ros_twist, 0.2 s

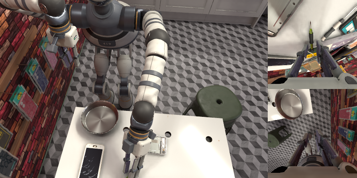R 401 -62 212, 0 0 -100, -17 -98 0, 24. L 727 183 33, 57 -12 -81, 62 72 32, 26. Camera 891 196 745, -59 -3 -81, -8 100 2

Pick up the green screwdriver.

right_twist: {linear: {x: 0.000, y: 0.000, z: 0.000}, angular: {x: 0.00, y: 0.00, z: 0.00}}
right_gripper: {position: 0.024}
left_twist: {linear: {x: -0.005, y: 0.000, z: -0.012}, angular: {x: 0.00, y: -0.01, z: -0.04}}
left_gripper: {position: 0.026}
